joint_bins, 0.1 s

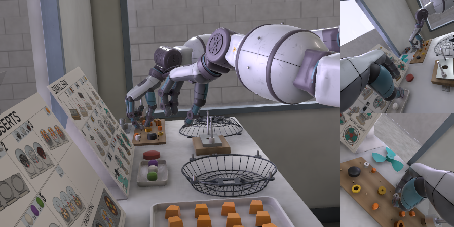R joints 117 55 -83 86 76 -53 15, 898 -332 31, 0 0 -100, 95 32 0, 6, tips 21 39 153, 24 77 155, 9 55 93. L joints 116 59 -76 120 66 -43 26, 744 97 147, 25 -24 -94, -69 64 -35, 40, tips 22 -28 153, 30 -88 154, 6 -88 154. Torso joints 278. Base. Camera 707 1263 386, 5 -98 -20, -100 -4 -5

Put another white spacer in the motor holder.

128 128 128 128 128 128 128 3 128 128 128 128 127 128 128 128 128 128 128 128 128 128 128 128 85 128 128 128 128 128 128 128 128 128 128 128 128 128
